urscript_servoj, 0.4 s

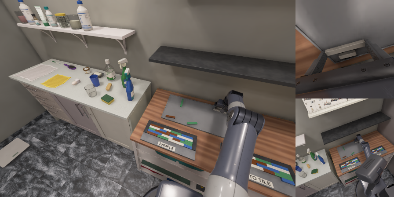R joints 10 77 27 2 57 -5, 794 -118 850, 33 -3 -94, 9 100 0, 98. Torso joints 504. Base. Camera 18 186 1535, 67 29 -69, 40 -92 0
servoj([0.1682, 1.3447, 0.4658, 0.0317, 0.9890, -0.0920])
rq_move(27)
set_torso([0.504])
set_base([0.000, 0.000, 0.0000])

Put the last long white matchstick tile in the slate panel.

servoj([0.2198, 1.1728, 0.7526, 0.0657, 0.8699, -0.1735])
rq_move(50)
